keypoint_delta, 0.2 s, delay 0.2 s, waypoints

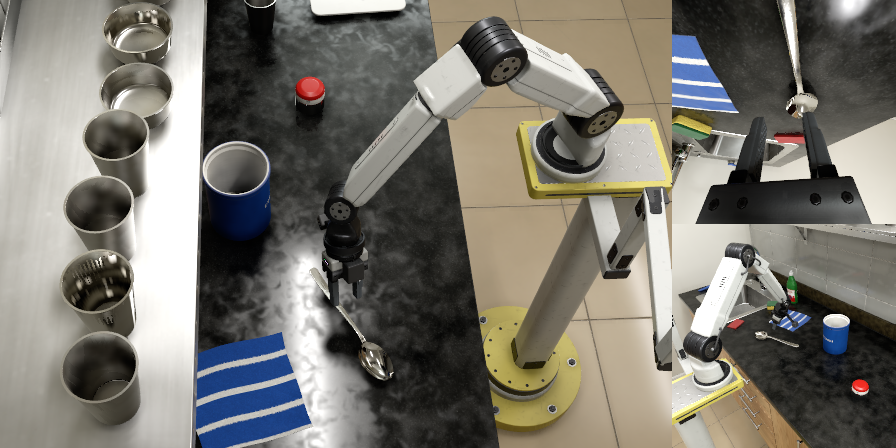R 66 1371 724, 6 91 -41, 89 14 43, 34. Camera 1476, 3 84 54, 100 -4 0

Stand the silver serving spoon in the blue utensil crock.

R497549528509470455519482467
